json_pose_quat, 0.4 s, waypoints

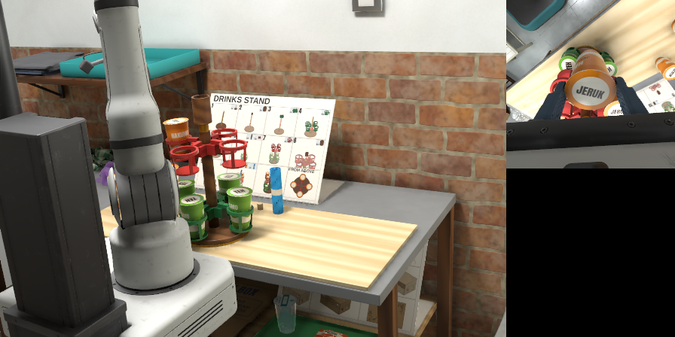R 376 286 347, 15 -7 -99, 47 88 1, 64. Camera -749 -794 714, 78 54 -32, 54 -84 -8
{"arm": {"position": [0.376, 0.286, 0.347], "rotation": [0.080, 0.243, 0.967, -0.014], "gripper": 0.064}}

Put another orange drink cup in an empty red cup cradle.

{"arm": {"position": [0.403, 0.203, 0.361], "rotation": [0.090, 0.286, 0.954, -0.012], "gripper": 0.061}}
